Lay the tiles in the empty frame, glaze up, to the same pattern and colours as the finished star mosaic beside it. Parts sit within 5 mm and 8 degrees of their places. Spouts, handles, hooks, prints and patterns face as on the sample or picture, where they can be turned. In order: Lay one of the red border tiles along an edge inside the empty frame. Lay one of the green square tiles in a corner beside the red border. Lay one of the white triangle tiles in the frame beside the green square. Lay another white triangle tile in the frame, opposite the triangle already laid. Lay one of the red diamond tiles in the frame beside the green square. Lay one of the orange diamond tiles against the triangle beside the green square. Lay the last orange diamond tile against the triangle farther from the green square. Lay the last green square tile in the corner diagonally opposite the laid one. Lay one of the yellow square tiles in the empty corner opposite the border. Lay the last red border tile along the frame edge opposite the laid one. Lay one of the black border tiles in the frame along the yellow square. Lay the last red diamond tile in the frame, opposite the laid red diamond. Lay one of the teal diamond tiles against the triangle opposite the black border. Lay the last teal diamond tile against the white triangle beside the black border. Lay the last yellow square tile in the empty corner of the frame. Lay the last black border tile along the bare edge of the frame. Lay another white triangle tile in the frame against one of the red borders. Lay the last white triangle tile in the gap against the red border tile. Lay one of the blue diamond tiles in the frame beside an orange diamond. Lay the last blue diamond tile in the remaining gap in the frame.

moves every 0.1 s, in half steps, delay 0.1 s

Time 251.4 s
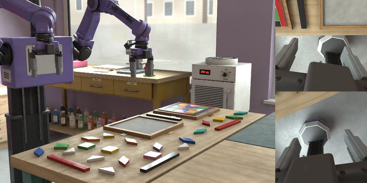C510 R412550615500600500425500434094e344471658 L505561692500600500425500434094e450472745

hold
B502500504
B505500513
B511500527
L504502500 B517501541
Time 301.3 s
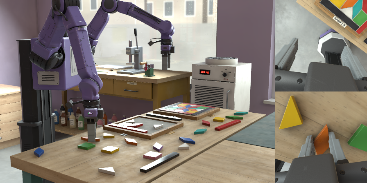C510 R455613607500600500504500400033e431480624 L540561767500600500478500402094e464473777

R500490500e459500468
R500474500
R508454510500504500500
R523436528500510500500
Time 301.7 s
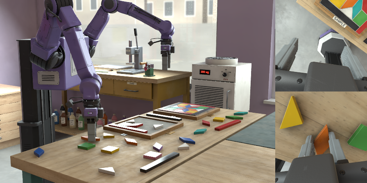C510 R456612607500600500504500400033e425480619 L540561767500600500478500402094e464472777

R543436552500518500500
R565452574500524500500
R581472591500530500500
R589488601500534500500
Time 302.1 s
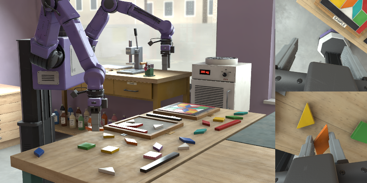C510 R461603613500600500496500400033e422475625 L540561767500600500478500402094e464472777

R592496607501536498500
R592500610503536499500
R592500610503536499500
R592500610503534499500e560518567
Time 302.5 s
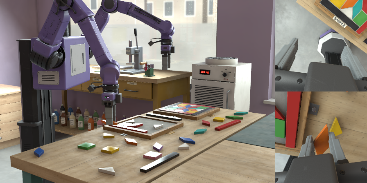C510 R475602629500600499478499402033e433474637 L540561767500600500478500402094e464472777

R592500610501536498500e556522566
R594500611501536498500
R592504607501536498500
R587510600501536498500
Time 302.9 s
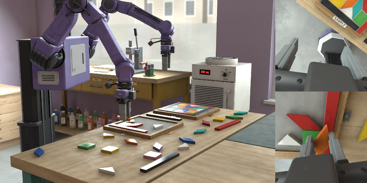C510 R489602645500600499460499408033e442477648 L540561767500600500478500402094e464472777

R574520587501532498500
R556528566501528498500
R535530542503520499500
R519520523
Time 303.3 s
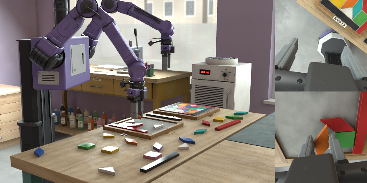C510 R501604659500600499444499417033e450482659 L540561767500600500478500402094e464472777

R508510510501506498500
hold
hold
hold
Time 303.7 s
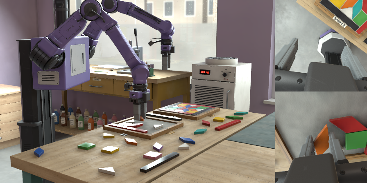C510 R503607662500600500440500420033e452485661 L540561767500600500478500402094e464472777

hold
R499506497
R499512497
R498520499
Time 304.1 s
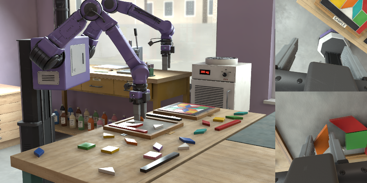C510 R503607662500600500440500420033e452485661 L540561767500600500478500402094e464472777

R498524499
R500522500
R500516500
R500510500
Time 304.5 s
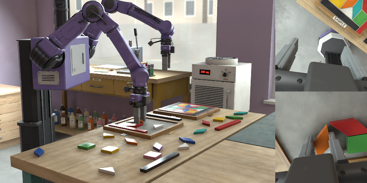C510 R503610662500600500440500420033e454487661 L540561767500600500478500402094e464472777

hold
hold
hold
R500502500500500500510
R500502500500500500505
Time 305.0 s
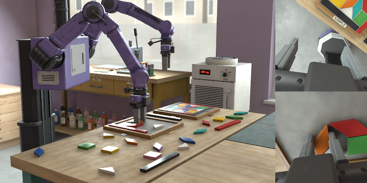C510 R503611662500600500440500420033e454487661 L540561767500600500478500402094e464472777

hold
hold
R500496500
R498480499
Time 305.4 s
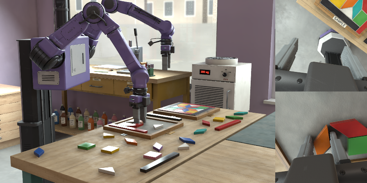C510 R503611662500600500440500420038e454488661 L540561767500600500478500402094e464472777

R498464492
R494450468
R488448439499498502508
R483458405500496500500
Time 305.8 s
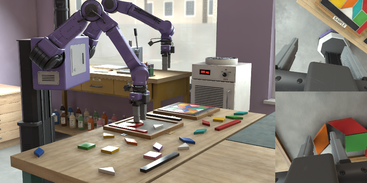C510 R503607661501600500440500420038e452485660 L540561767500600500478500402094e464472777

R478474382500494500500
R476488366500494500500
R475496361499494502500
R474500358499494502500
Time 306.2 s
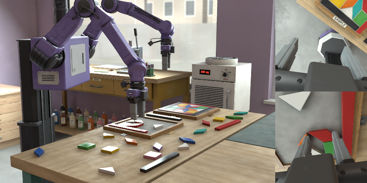C510 R500602645501600500442500419046e447481650 L540561767500600500478500402094e464472777

R474500358499494502500
R473502360500494500500
R475504361500494500500
R475512368500492500500
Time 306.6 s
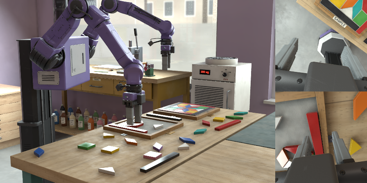C510 R497602623500600500444500417046e444482637 L540561767500600500478500402094e464472777

R478520379
R482530407499494502500
R486536435
R492530463
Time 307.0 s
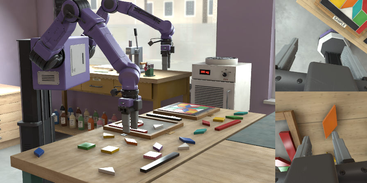C510 R493604604500600501447501415046e441487625 L540561767500600500478500402094e464472777

R497518482498498499500
hold
hold
hold
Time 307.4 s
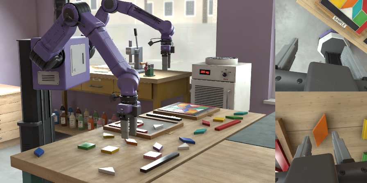C510 R492608599500600500449500414046e442490622 L540561767500600500478500402094e464472777

hold
R500514500
R499528502
R499534502
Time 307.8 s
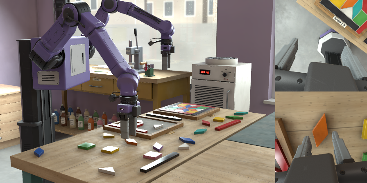C510 R492608599500600500449500414046e442490622 L540561767500600500478500402094e464472777

R500530500
R500520500
R500510500
hold
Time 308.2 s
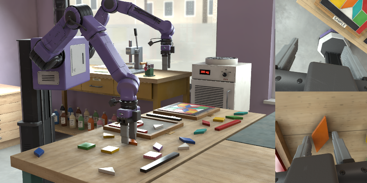C510 R492613599500600500449500414046e444493621 L540561767500600500478500402094e464472777

R500500500500500500482
hold
hold
hold
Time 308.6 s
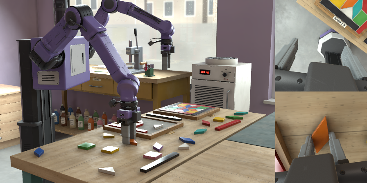C510 R492613599500600500449500414033e444493621 L540561767500600500478500402094e464472777

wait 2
R499482502
R500464504
R508444521500502500500
R518434544500504500500e484460530
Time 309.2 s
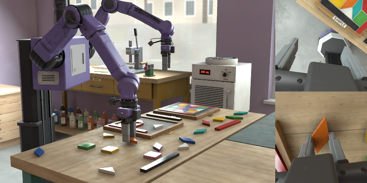C510 R492611599500600500449500414033e443492622 L540561767500600500478500402094e464472777

R533442574500506500500
R543460599500506500500
R552480615500506500500
R554492624500508500500
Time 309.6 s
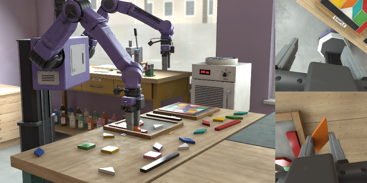C510 R497602610500600500446500416033e443486628 L540561767500600500478500402094e464472777

R554498626500508500500
R553500625500508500500
R550506622502508501500
R545514611
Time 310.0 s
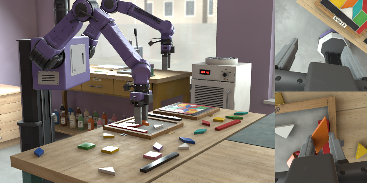C510 R505602630500600499443499418033e448485640 L540561767500600500478500402094e464472777

R538524588501506498500
R527530563501506498500
R516524535
hold
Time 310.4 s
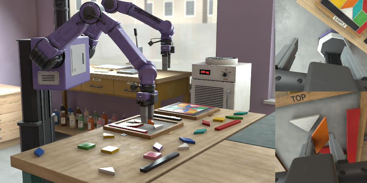C510 R511605643500600500440500420033e454488649 L540561767500600500478500402094e464472777

hold
hold
hold
R499506502
R499512502
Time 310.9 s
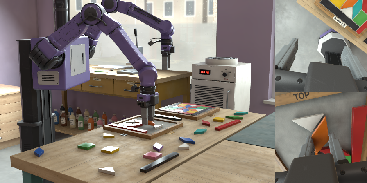C510 R512607645500600500439500420033e455490650 L540561767500600500478500402094e464472777

R499520502
R500522500
R500520500
R500516500
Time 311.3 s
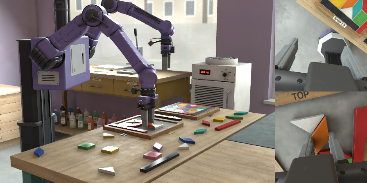C510 R512609645500600500440500420033e456491650 L540561767500600500478500402094e464472777

hold
hold
hold
R498502499500500500510
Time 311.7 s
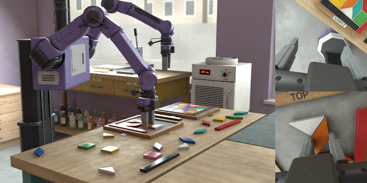C510 R512611645500600500439500420033e457492650 L540561767500600500478500402094e464472777

R498502499500500500505
hold
R500500500
R500496500
R498480499
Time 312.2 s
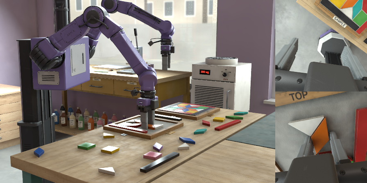C510 R511611645500600500439500420038e457492650 L540561767500600500478500402094e464472777

R494460494
R472448473500498500500
R449446448500498500522
R421460422500496500500
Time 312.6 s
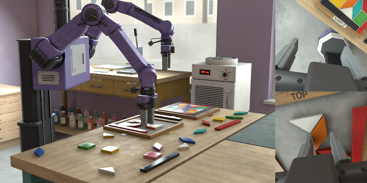C510 R511607644500600500440500420038e455489650 L540561767500600500478500402094e464472777

R404478404
R394492394502496501500
R389498390501496503500
R387500389499496502500
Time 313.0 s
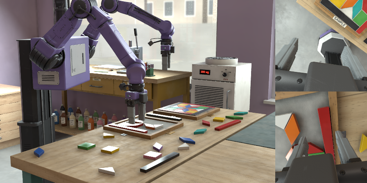C510 R498602630501600500441501419060e445482642 L540561767500600500478500402094e464472777

R386500391499496502500
R386500391499496502500
R387500389500494500500e421490429
R388500388e418496431
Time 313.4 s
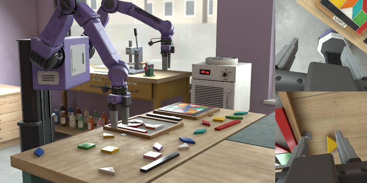C510 R481602613500600500443500418060e435478631 L540561767500600500478500402094e464472777

R387502389499496502500e418500434
R394510394499496502500e428508442
R403520406499496502500
R424532426499496502500
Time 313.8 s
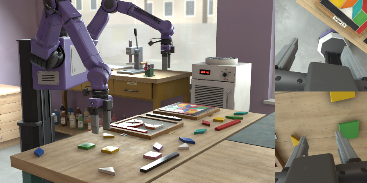C510 R464602596501600500445501416060e422478620 L540561767500600500478500402094e464472777

R446538446499496502500
R470530468
hold
R494508494
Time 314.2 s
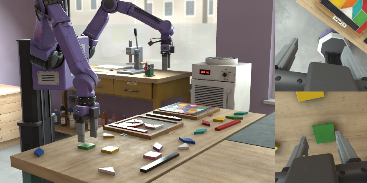C510 R454607586500600501447501415060e417482613 L540561767500600500478500402094e464472777

hold
hold
hold
R500514500
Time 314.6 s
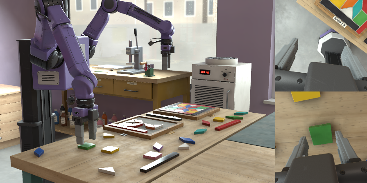C510 R453608585500600500447500415060e417482613 L540561767500600500478500402094e464472777

R500528500
R500532500
R500528500
R500518500
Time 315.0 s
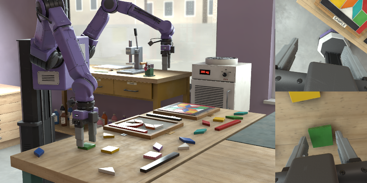C510 R453611585500600500447500415060e419484612 L540561767500600500478500402094e464472777

R500510500
hold
R500500500500500500483
R500500500
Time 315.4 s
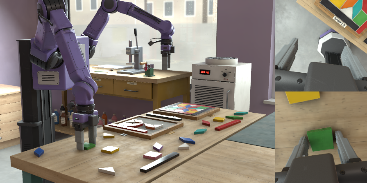C510 R453613585500600500447500415060e420485611 L540561767500600500478500402094e464472777

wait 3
R500500500500500500495
hold
hold
R500480500
R504460505
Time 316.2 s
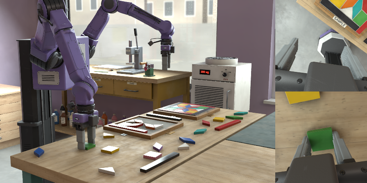C510 R453613585500600500447500415047e420485611 L540561767500600500478500402094e464472777

R521440520500490500500
R541432541500480500500
R570444566500464500500
R591464585500452500500
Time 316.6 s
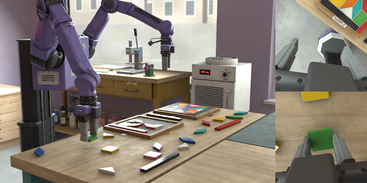C510 R456605588500600500452500412047e418481615 L540561767500600500478500402094e464472777

R605484597500444500500
R609494601500442500500
R612498605501440498500e558514521
R612498608501440498500
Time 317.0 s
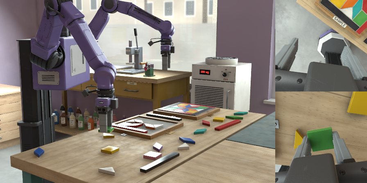C510 R472602603499600499479499402047e425479621 L540561767500600500478500402094e464472777

R612500608501440498500
R613500606501440498500
R612500608503440499500
R612500608503438499500
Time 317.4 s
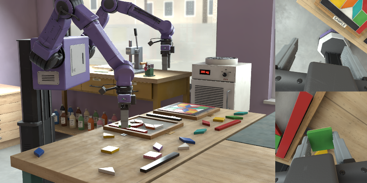C510 R489602619500600499511499401047e435482625 L540561767500600500478500402094e464472777

R612500608501438498500
R613500606501440498500
R613500606501440498500
R612500605501440498500
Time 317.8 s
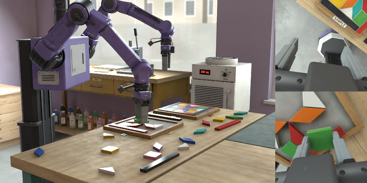C510 R507602636500600500543500410047e445488630 L540561767500600500478500402094e464472777

R608504600501440498500
R598512592501440498500
R578522573501448498500
R556530555501458498500
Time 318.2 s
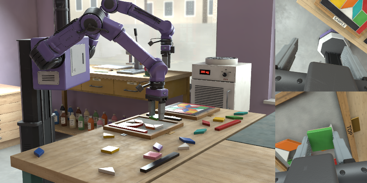C510 R523603651499600500569500428047e456496636 L540561767500600500478500402094e464472777

R532526531501472498500
hold
hold
hold
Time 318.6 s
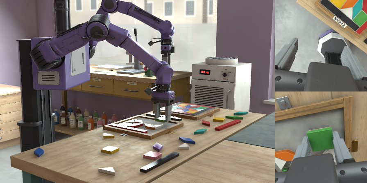C510 R528607656500600500579500439047e461503639 L540561767500600500478500402094e464472777

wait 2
R499506497
R499512497
R499518497
R500520500
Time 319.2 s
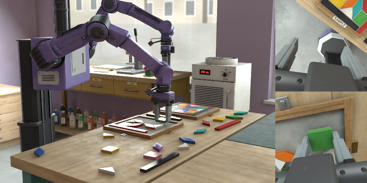C510 R528607656500600501580500440047e461504639 L540561767500600500478500402094e464472777

R500520500
R500516500
R500510500
hold
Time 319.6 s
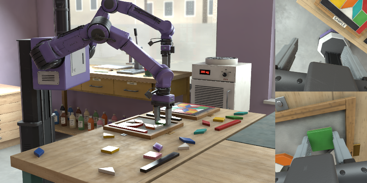C510 R528610656500600501580500440047e462506640 L540561767500600500478500402094e464472777

hold
R498500499500500500510
R500500500500500500505
R500500500
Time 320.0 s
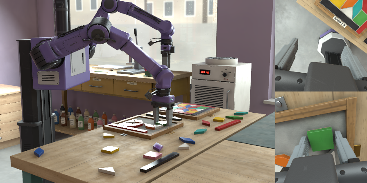C510 R528611656500600500580500440056e463506640 L540561767500600500478500402094e464472777

R500500500
R500496500
R500478500
R500454500
R500432500e480464490
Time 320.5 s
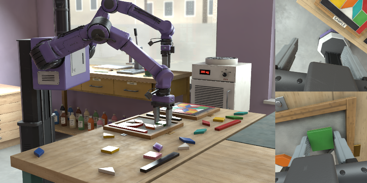C510 R528610656500600500580500440052e462506640 L540561767500600500478500402094e464472777

R497422501e477462491
R497438501e481470493
Re490484497
hold
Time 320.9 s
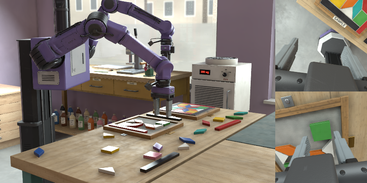C510 R528600656501600500580500439052e459500638 L540561767500600500478500402094e464473777

hold
hold
hold
R500498500 B501500499
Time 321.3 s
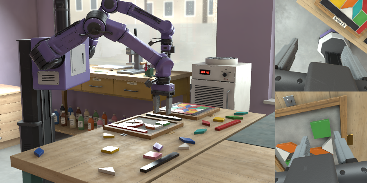C510 R528598656500600500580500439052e459499638 L540561767500600500478500402094e464472777

B507500491
B517500477
L505502496 B530499460
R505506491 B541498445
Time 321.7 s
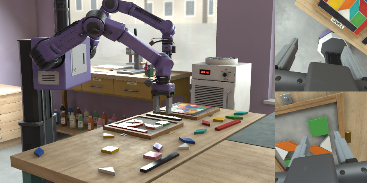C510 R529597653501600500578500437052e459499636 L543561763500600500476500403094e468472774

L509504489 B549497435
B553497430
R498502496 B554496429
B551497432
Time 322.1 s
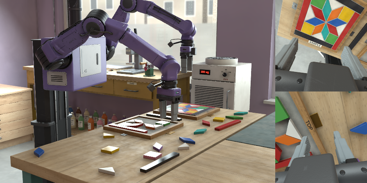C510 R533598623500600500565500424052e461499620 L568562729500600500459500409094e495473754

B546497440
B537498452
R498496503 B527499465
R499496506 B514499482
